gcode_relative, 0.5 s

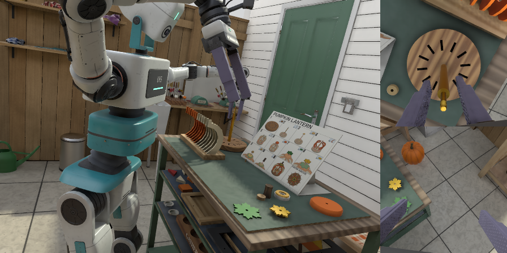R 441 -251 401, 49 -9 -87, -17 -99 0, 128. L 408 638 186, 0 0 -100, -93 37 0, 44. Base. Camera 459 -904 459, -18 95 -24, 96 22 16

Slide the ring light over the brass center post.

T2 G91 G1 X3.7 Y-9.3 Z85.1 A0.9 B-0.4 C-0.5 S84.3
